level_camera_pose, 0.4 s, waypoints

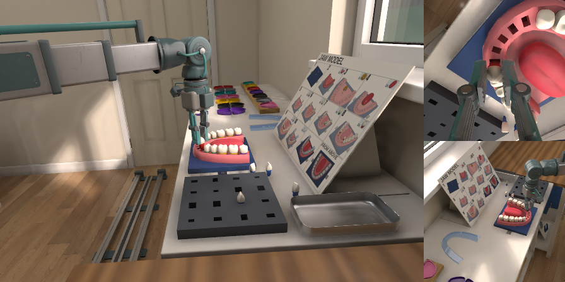R -50 262 717, 0 100 -1, 69 1 72, 16. Base. Camera 338, -2 36 93, 100 6 0
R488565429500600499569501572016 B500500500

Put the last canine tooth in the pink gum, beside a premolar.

R488568429500600499569501573000
